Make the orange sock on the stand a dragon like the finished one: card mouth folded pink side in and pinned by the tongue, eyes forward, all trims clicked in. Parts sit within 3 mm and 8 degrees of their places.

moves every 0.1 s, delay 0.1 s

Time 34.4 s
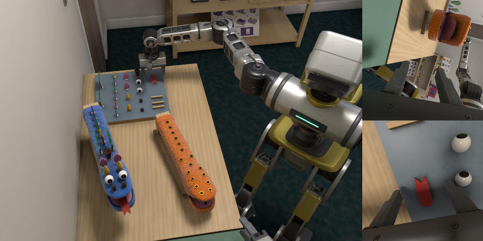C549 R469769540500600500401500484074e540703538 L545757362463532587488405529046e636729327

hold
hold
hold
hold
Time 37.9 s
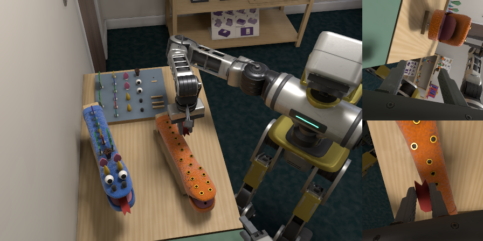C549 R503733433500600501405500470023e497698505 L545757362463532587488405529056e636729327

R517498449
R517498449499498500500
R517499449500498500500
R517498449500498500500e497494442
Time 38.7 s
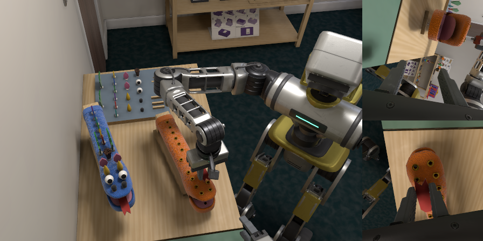C549 R517732388500600501407500464023e487693454 L545757362463532587488405529056e636729327

R516502450499498500500
R516510452499498500500
R512523462
R507538478500499500500
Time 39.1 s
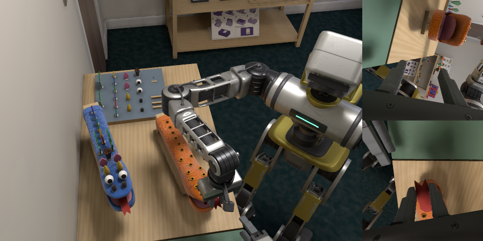C549 R524735366500600501407500462023e494692433 L545757362463532587488405529056e636729327

R502542491
R500536498
R500524500
hold
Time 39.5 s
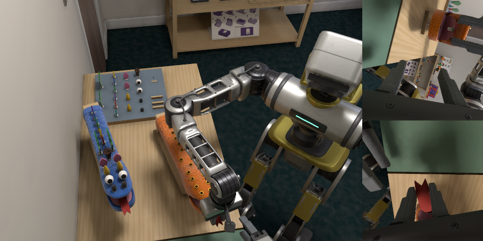C549 R525751362500600501408500462023e496699428 L545757362463532587488405529056e636729327

hold
hold
R497501509499500500500 L495500499
R494502517 L490501499
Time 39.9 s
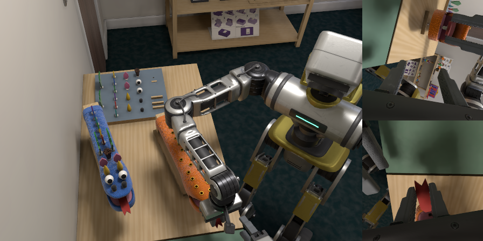C549 R525752363500600500408500461023e496701428 L545757362463531587488405529056e636729327

R491504521 L485501499
R491504521 L482501497
R493504517 L479502497
R495503511 L477502497501500500500
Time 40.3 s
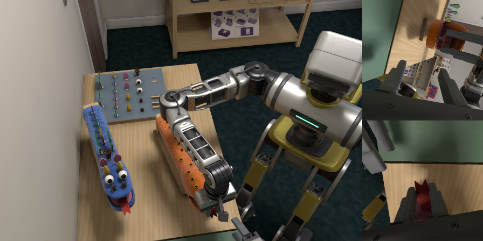C549 R522753372500600499408500461023e492701436 L538757361463531587488405529056e629729329

R497503506 L479502497
R499504502 L482501497
R500505500 L485501498
R500506500 L489501499
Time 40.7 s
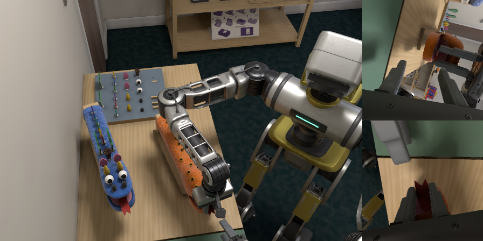C549 R521755374500600500408500461023e491702440 L529758360463531588488405528056e618729333

L494501499
hold
R500500500
hold
R500500500500500500527 L500500501
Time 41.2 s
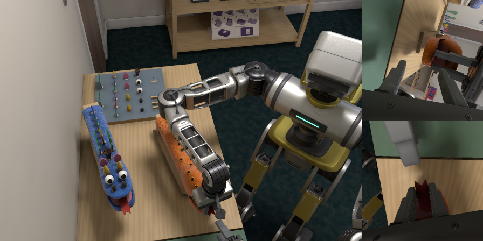C549 R521756374500600500408500461023e491703440 L527758360463531588488405528056e615729334

L497501505
L494502512
L491502521500501501500
R500499500 L488502528e494502504
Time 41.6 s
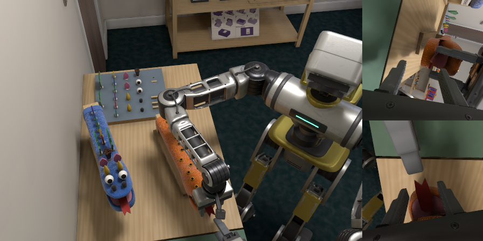C549 R521756374500600500408500461050e491703440 L525759363463531588488405528056e614729335

R500493500 L486503530
R500485500 L487503529
R500478500 L491504523
R500475500 L494505515
